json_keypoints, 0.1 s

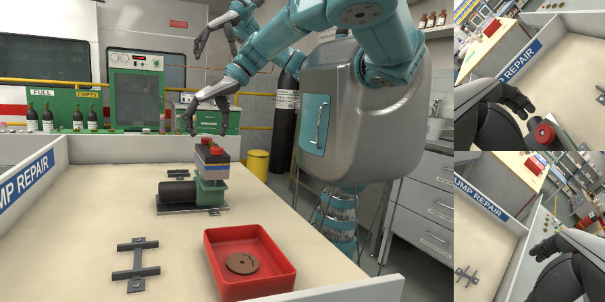R 465 -33 368, 0 0 -100, 100 0 0, 96, tips 15 -12 123, 21 106 124, 4 106 125. L 495 176 171, 0 1 -100, -99 -13 0, 60, tips 16 -10 124, 24 -85 125, 6 -84 125. Base. Camera 535 834 284, -13 -96 -24, -99 12 6
{"right": {"points": [464.8, -32.8, 488.4, 406.6, -32.7, 368.4, 522.6, -32.7, 368.3], "thumb": [15.0, -12.0, 123.1], "index": [21.2, 105.6, 124.3], "middle": [4.0, 106.3, 125.3]}, "left": {"points": [494.6, 175.5, 290.8, 455.2, 171.3, 170.7, 534.4, 181.3, 170.9], "thumb": [15.7, -9.6, 124.4], "index": [23.8, -84.6, 125.3], "middle": [6.5, -84.2, 125.4]}, "base": [0.0, 0.0, 0.000]}

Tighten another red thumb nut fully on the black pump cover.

{"right": {"points": [464.4, -32.9, 488.6, 406.3, -32.8, 368.7, 522.3, -32.8, 368.6]}, "left": {"points": [483.1, 174.2, 326.7, 443.7, 169.7, 206.6, 523.1, 180.4, 206.9], "thumb": [16.1, -9.5, 124.4], "index": [23.8, -84.4, 125.3], "middle": [6.4, -83.9, 125.3]}, "base": [-0.1, 0.0, 0.000]}
